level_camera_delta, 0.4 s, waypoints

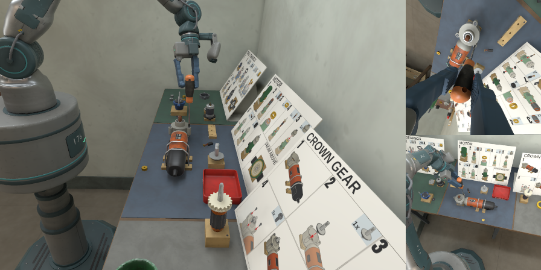R -21 275 872, 12 89 -44, 96 1 28, 33. Base. Camera 513, 2 48 88, 100 -4 0

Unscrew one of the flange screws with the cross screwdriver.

R500503500534501509468 B500500500
